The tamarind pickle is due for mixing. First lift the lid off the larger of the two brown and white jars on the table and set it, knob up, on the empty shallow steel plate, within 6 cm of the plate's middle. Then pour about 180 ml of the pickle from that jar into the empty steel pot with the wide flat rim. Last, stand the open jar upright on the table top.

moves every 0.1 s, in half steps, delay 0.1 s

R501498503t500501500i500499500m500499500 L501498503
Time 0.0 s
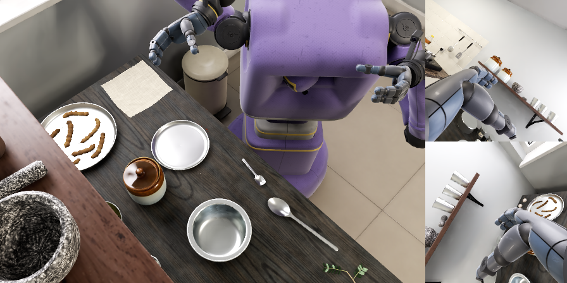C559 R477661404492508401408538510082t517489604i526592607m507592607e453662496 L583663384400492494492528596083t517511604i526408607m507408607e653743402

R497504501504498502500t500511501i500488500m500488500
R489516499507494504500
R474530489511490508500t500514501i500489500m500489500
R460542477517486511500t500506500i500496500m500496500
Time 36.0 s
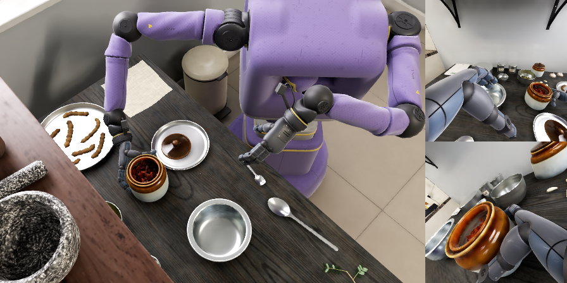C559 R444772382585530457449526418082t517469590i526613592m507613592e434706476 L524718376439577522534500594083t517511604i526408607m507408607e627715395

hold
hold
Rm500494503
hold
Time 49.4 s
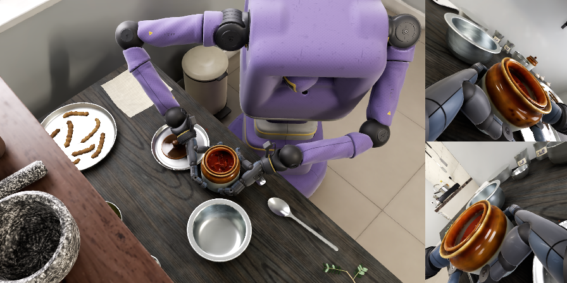C559 R500773390591530472464526410082t517469590i526613592m507613592e434714474 L509776386415530543536475590083t517530590i526387592m507387592e626760413

hold
Rt500504504i500495504m500499500 Li500505504
Rt500499499i500495504m500501499 Li500506504
Ri500495504 Li500506504
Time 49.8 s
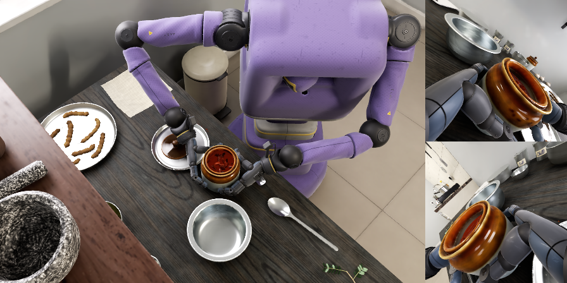C559 R499773390591530472464526410082t516471592i526611594m507611594e434714474 L510776386415530543536475590083t516527594i526388593m507388593e626760413

Lt500499500
Ri500494504 Lt500503496
Lt500503497m500499499
hold
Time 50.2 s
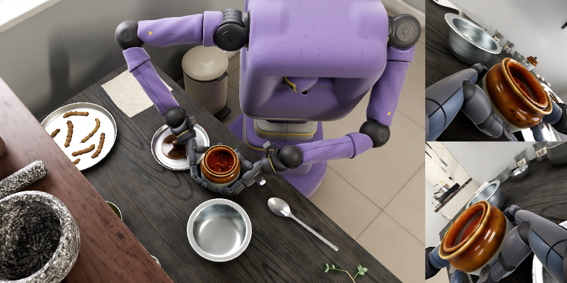C559 R499773390591530471463526410082t517470591i526611594m507611594e434714474 L510776386415530543536475590083t517527594i526388593m507388593e626760413

Rt500504503i500495502m500497501 Lt500497502i500505502m500503501
hold
hold
Rm500498501
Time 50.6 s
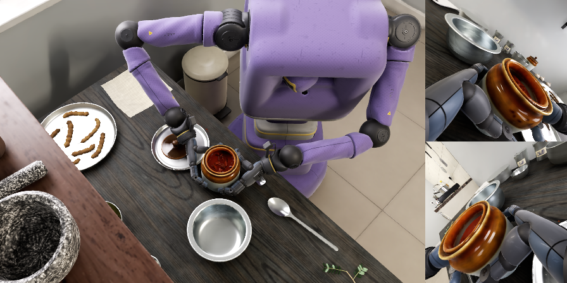C559 R499773390591530472463526410082t516471592i526610595m507610595e434714474 L510776386415530543536475590083t517527593i526390594m507390594e626760413

Ri500496502
hold
hold
hold
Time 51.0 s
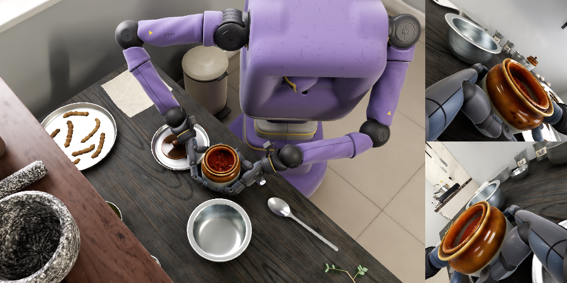C559 R499773390591530472464526410082t517472593i526609595m507609595e434714474 L510776386415530543536475590083t516527594i526390594m507390594e626761413

hold
hold
hold
hold
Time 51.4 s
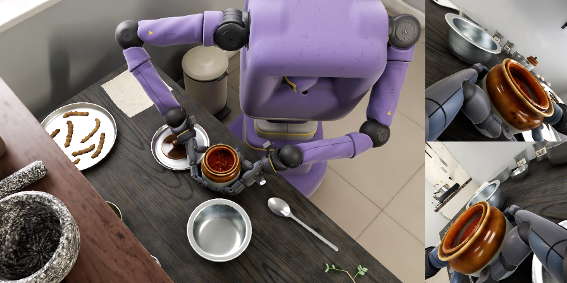C559 R499773390591530472463526410082t517472593i526609595m507609595e434714474 L510776386415530543536475590083t516527594i526390594m507390594e626761413

Lm500501501
hold
hold
hold
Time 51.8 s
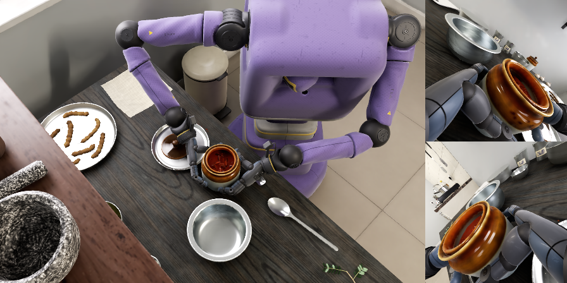C559 R499773390591530472463526410082t517472593i526609595m507609595e434714474 L510776386415530543536475590083t516527594i526390594m507390594e626761413

hold
hold
Rt500501501m500497502
hold
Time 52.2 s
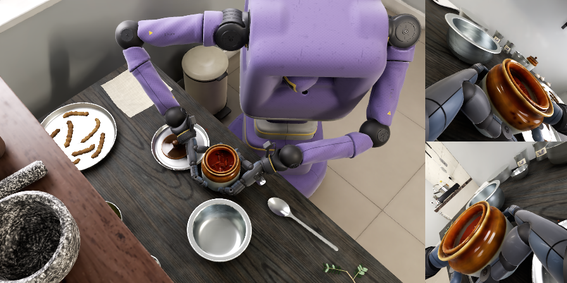C559 R499773390591530472463526410082t517472593i526609595m507609595e434714474 L510776386415530543536475590083t516527594i526390594m507390594e626761413

hold
Rt501502502i500496503
Lt501498502i500503502
hold
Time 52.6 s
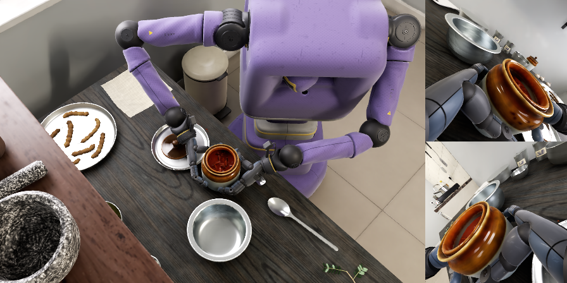C559 R499773390591530471463526411082t516472593i526608596m507608596e434714474 L510776386415530543536475590083t516527594i526391594m507391594e626761413

hold
hold
hold
hold
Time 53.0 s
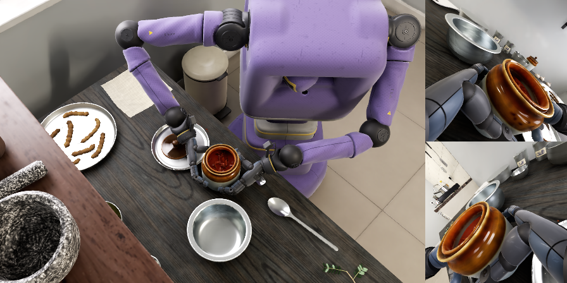C559 R499773390591530471463525411082t516472594i526608596m507608596e434714474 L510776386415530542536475590083t516527594i526391595m507391595e626761413

Li500503502
hold
hold
Lt501497502m500501501
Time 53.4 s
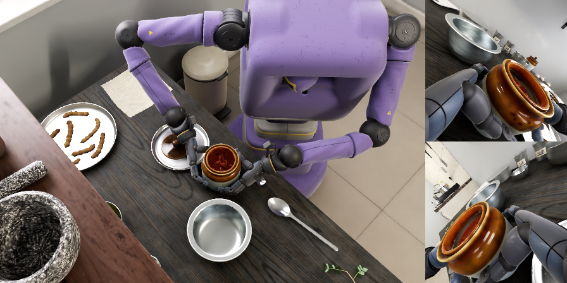C559 R499773390591530471463525410082t516472594i526608596m507608596e434714474 L510776386415530542536475590083t516527594i526391595m507391595e626761413

hold
hold
hold
hold
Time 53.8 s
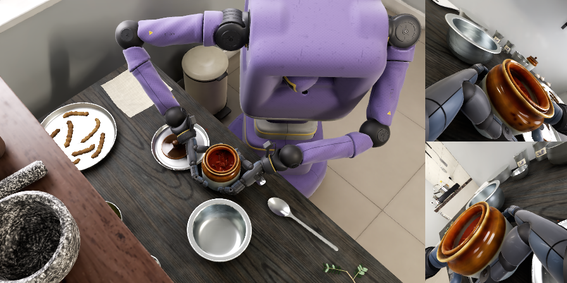C559 R499773390591530471463525410082t516472594i526608596m507608596e434714474 L510776386415530542536475590083t516527594i526391595m507391595e626761413

hold
hold
hold
Lt502497502i500504502
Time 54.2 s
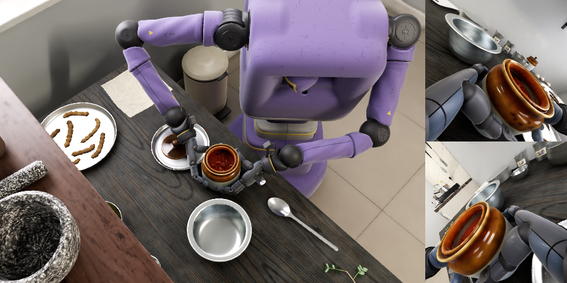C559 R499773390591530471463525411082t516472594i526608596m507608596e434714474 L510776386415530542536475590083t516527594i526391595m507391595e626761413

hold
L498496504
R508496497 L495496504e495488493
R513496498 L492496507e491484491
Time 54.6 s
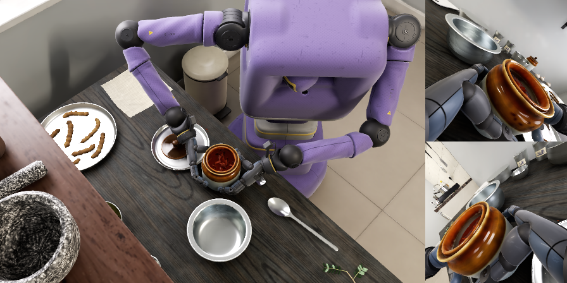C559 R499773390591530471463525411082t516472594i526608596m507608596e434714474 L510776386415530542536475590083t517526595i526391595m507391595e626761413

R515496497 L489496508t500496502m500502501e491486491
R516496495t502502501i500496502m500497502 L488496510e488490493
Rt501504502m500498501 Le488494498
hold
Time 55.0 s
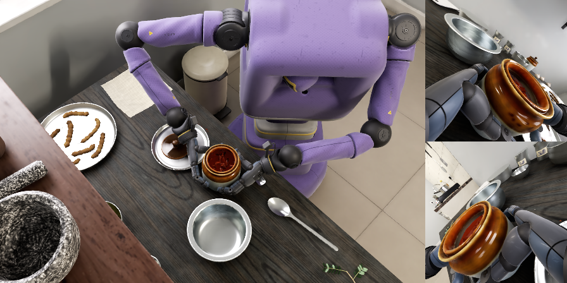C559 R500773390591531472463525410082t515472593i526609596m507609596e434715474 L509776386415530542536475590083t515527594i526391595m507391595e626758411

hold
hold
hold
hold
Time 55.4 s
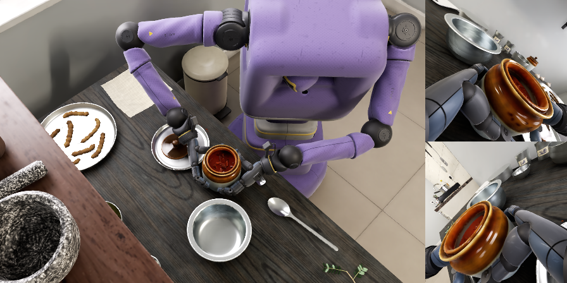C559 R501773389591531472464525410082t514472593i526609596m507609596e434715474 L509776386415530543536475590083t514528593i526391595m507391595e626758411

hold
hold
hold
hold
